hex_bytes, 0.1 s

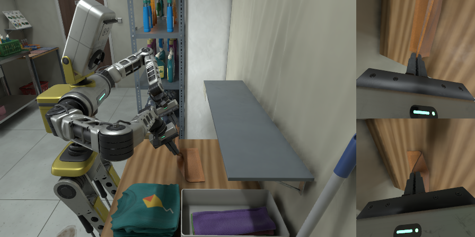R -17 571 834, 47 87 11, -86 49 -13, 3. L -12 571 1067, 48 85 -23, -87 50 2, 3. Base. Camera 1559, 0 45 89, 100 1 0

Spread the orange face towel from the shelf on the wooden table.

7F98758187F27FA80AFFF7F487D81A7F67FF804FFF800800800
